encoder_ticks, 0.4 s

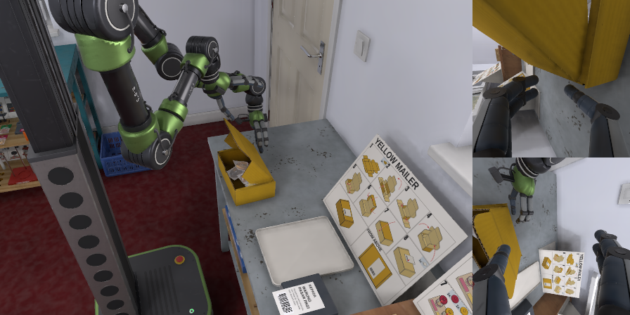R joints -48 3 117 -8 -113 44, 456 55 323, 76 1 -64, 64 1 76, 126, tips 0 -75 145, 12 74 147, -12 74 147. L joints 2 20 49 20 -74 -106, 534 83 91, -12 -86 -50, 7 50 -86, 40, tips 0 29 146, 12 -28 147, -12 -28 146. Torso joints 796. Base. Camera 121 -993 977, 21 74 -63, 95 -30 -3
1504,2077,3380,1958,766,2547,126,0,-75,145,12,74,147,-12,74,147,2074,2281,2607,2279,1204,838,40,0,29,146,12,-28,147,-12,-28,146,796,0,0,2048

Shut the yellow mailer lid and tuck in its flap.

1505,2076,3381,1957,767,2546,126,0,-74,145,12,73,147,-12,73,146,2074,2280,2607,2280,1203,839,40,0,29,145,12,-28,147,-12,-28,146,796,0,0,2048
